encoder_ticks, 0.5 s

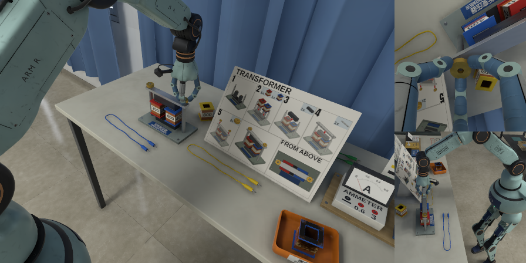R joints 10 39 76 2 58 -24, 579 -107 966, 0 1 -100, 97 22 0, 23, tips 0 -19 146, 18 9 146, -16 10 145. Torso joints 288. Base. Camera -102 -390 1423, 73 24 -63, 36 -93 5
2167,2493,2910,2070,2709,1772,23,0,-19,146,18,9,146,-16,10,145,288,0,0,2048

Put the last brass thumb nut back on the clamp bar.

2168,2491,2913,2072,2705,2492,9,0,-5,139,0,-1,136,1,0,135,288,0,0,2048
